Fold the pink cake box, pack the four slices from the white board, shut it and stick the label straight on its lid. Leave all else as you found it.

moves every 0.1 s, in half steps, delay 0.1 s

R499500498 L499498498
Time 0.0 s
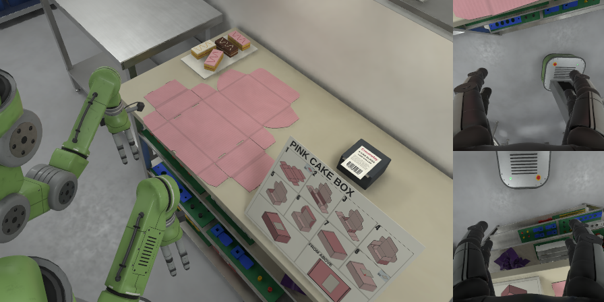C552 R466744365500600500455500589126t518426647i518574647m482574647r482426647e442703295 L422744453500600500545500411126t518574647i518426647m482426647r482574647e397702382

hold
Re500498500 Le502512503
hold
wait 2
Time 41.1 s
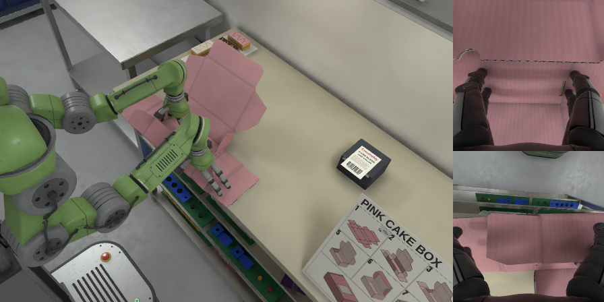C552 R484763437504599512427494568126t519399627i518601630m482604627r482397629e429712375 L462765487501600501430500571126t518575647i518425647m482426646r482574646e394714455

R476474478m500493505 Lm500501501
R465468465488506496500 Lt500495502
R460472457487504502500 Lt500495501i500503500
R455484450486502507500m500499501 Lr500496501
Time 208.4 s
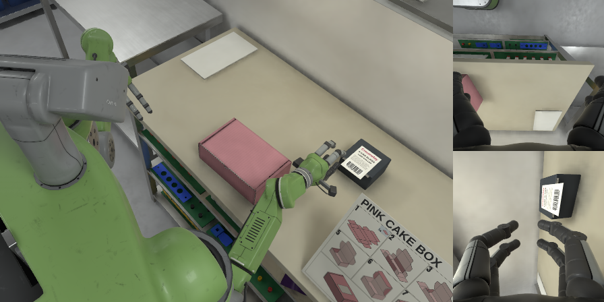C552 R582726427571524566483597483030t518477646i518523646m482522646r482477646e498726320 L424730486516598514435500576126t518601627i518398629m482399629r482601629e420695405

R507574486
hold
R499502496
hold
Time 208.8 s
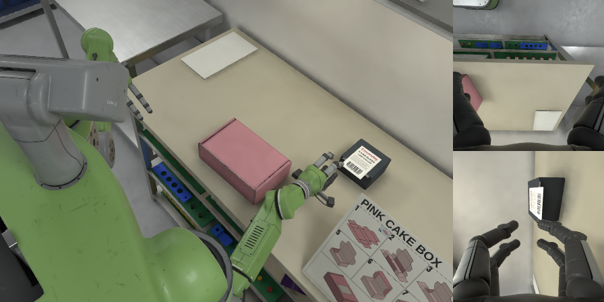C552 R584738425571524566483597483030t518477646i518523646m482522646r482477646e497728319 L424730486516598514435500576126t518601627i518398629m482399629r482601629e420695405

R501502497
R522520493500502500500
R546542489
R557554489500502500500
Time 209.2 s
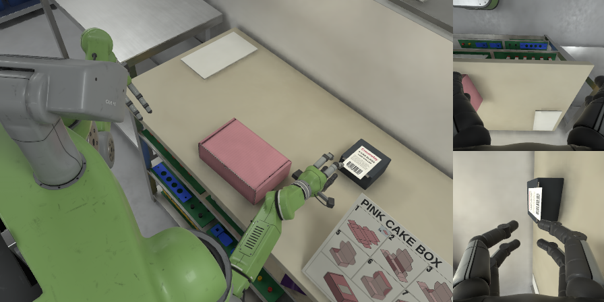C552 R586741425572524565483597483030t518477646i518523646m482522646r482477646e499728320 L424730486516598514435500576126t518601627i518398629m482399629r482601629e420695405

R557552489500502500500
R547534502
R537512516
R532498527
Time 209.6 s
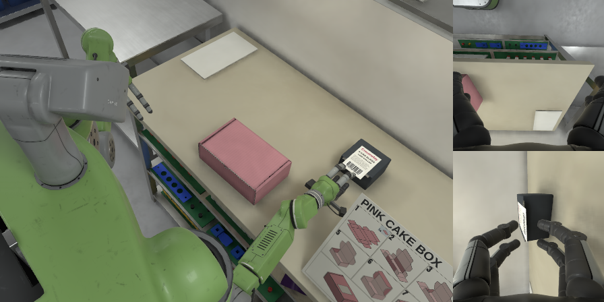C552 R597750425572524565483597484030t518477646i518523646m482522646r482477646e504727325 L424730486516598514435500576126t518601627i518398629m482399629r482601629e420695405

R528498525
R520498516
hold
hold
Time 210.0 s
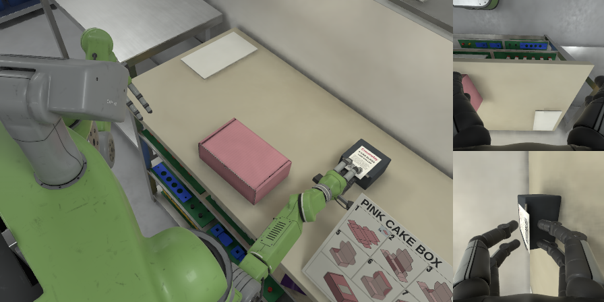C552 R602750429572524565482597484030t518477646i518523646m482522646r482477646e508725329 L424730486516598514435500576126t518601627i518398629m482399629r482601629e420695405

hold
hold
hold
hold
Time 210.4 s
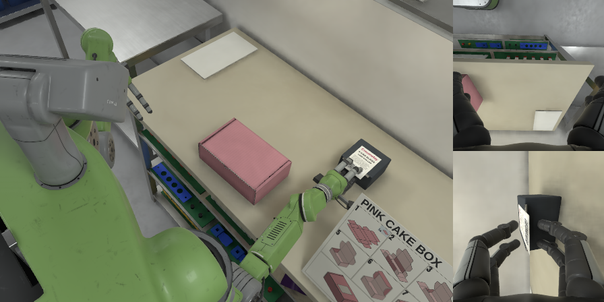C552 R602750429572524565482597483030t518477646i518523646m482522646r482477646e508726329 L424730486516598514435500576126t518601627i518398629m482399629r482601629e420695405

hold
R501498497
hold
R501498497
hold
Rt500504500i500495500m500496500r500505500
hold
Rt500504500m500495500
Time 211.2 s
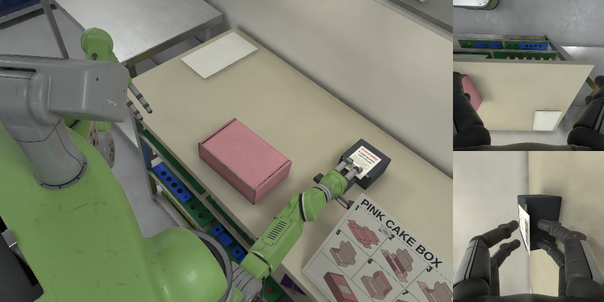C552 R602750429572524565482597483024t518480646i518520646m482520646r482480646e508725329 L424730486516598514435500576126t518601627i518398629m482399629r482601629e420695405

Rt500504500i500495500m500495500r500505500
Rt500504500i500495500m500496500r500505500
Rt500504500m500495500
Rt500504500i500495500m500495500r500505500
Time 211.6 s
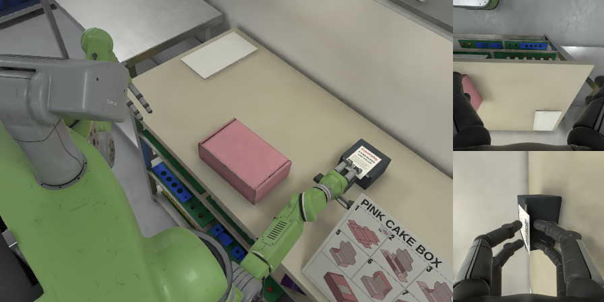C552 R602750429572524565482597483015t518484646i518515646m482515646r482485646e508725329 L424730486516598514435500576126t518601627i518398629m482399629r482601629e420695405

Rt500504500i500495500m500495500r500505500
Rt500504500i500495500m500495500r500505500
Rt500504500i500495500m500495500r500505500
Rt500504500i500495500m500495500r500505500
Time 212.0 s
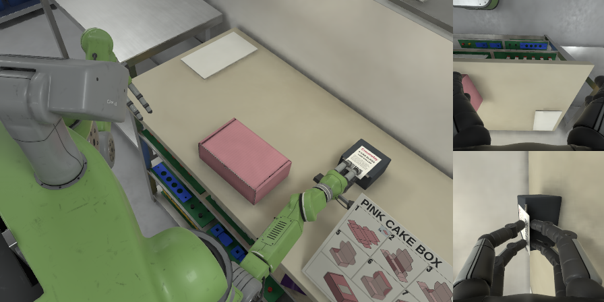C552 R602750429572524565482597483005t518489646i518509647m482509647r482490647e508725329 L424730486516598514435500576126t518601627i518398629m482399629r482601629e420695405

Rt500504500i500495500m500495500r500505500
Rt500504500i500496500m500496500r500504500
Rt500500501i500499499m500499499r500501499
Rt500503498i500493496m500493496r500508496
